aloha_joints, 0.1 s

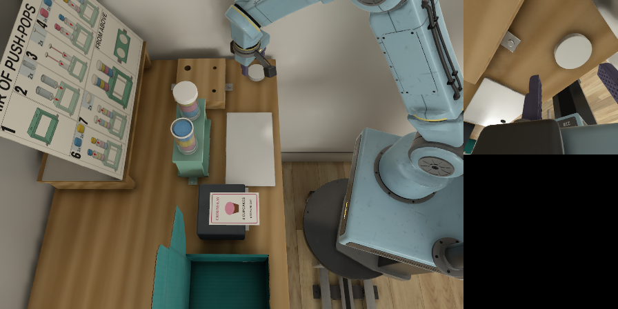R joints 15 35 -3 104 -10 47 -10, 541 -149 68, -1 -1 -100, -36 -93 1, 66. Torso joints 522. Base. Camera 393 413 813, 14 -37 -92, -96 -30 -2
[0.254, 0.616, -0.059, 1.824, -0.175, 0.823, -0.178, 0.92, 0.522, 0.000, 0.000, 0.000]

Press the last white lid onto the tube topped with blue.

[0.286, 0.645, -0.057, 1.847, -0.157, 0.758, -0.189, 0.92, 0.522, 0.000, 0.000, 0.000]
